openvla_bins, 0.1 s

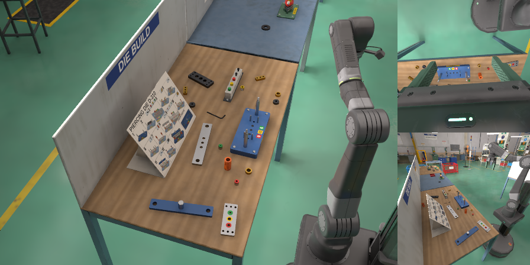R 540 -189 1541, 1 70 72, -31 69 -66, 110. Base. Camera 1493, -2 -70 -72

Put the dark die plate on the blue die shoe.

128 128 128 128 128 128 255 135 106 128
